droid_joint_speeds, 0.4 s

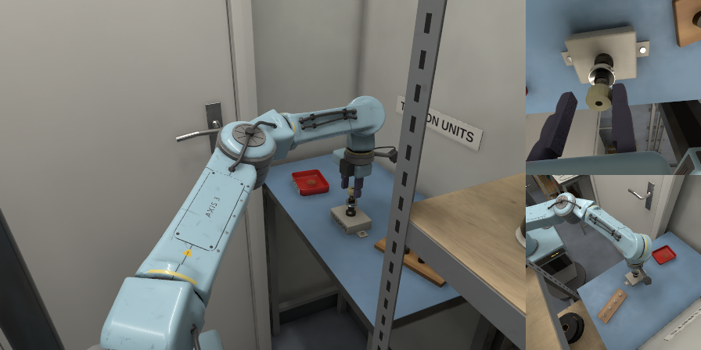R joints -61 77 -71 51 37 101 156, 595 435 102, 0 0 -100, 8 -100 0, 40. Torso joints 523. Camera 126 -249 609, 28 83 -49, 94 -35 -5

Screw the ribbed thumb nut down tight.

[0.01, -0.03, 0.00, -0.02, -0.04, 0.04, 0.00, 0.45, 0.000]
